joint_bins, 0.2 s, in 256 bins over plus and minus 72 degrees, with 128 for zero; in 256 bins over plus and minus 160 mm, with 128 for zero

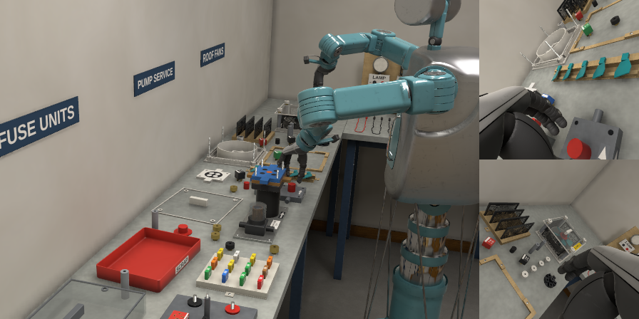R joints 111 62 -99 123 70 -115 129, 427 -361 270, 0 0 -100, 26 -97 0, 96, tips 15 -12 123, 24 105 124, 6 106 125. L joints 90 26 -115 112 34 -51 77, 442 23 71, 0 0 -100, -82 57 0, 45, tips 15 -17 124, 24 -77 125, 7 -77 125. Torso joints 327. Base. Camera 166 1733 699, 25 -92 -32, -96 -27 4

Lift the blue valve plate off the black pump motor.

128 128 128 128 128 128 128 255 128 128 128 128 128 128 128 128 128 139 133 130 137 137 123 130 200 128 137 128 128 119 128 128 119 128 128 128 128 128
